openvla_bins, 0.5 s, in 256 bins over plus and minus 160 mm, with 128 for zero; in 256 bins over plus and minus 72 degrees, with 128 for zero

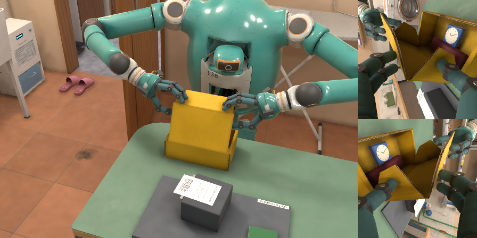R -6 -44 1192, 80 59 -6, 39 -60 -70, 62, tips 0 -40 145, 12 39 147, -12 39 147. L 166 -11 1150, -89 25 38, 42 75 51, 62, tips 0 40 146, 12 -39 146, -12 -38 146. Base. Camera 844, 1 -81 -59

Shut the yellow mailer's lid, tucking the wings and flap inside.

128 133 161 97 121 136 124 128 128 128 128 128 128 128 128 128 141 136 158 97 123 135 124 128 128 127 128 128 128 128 128 128 128 128 128
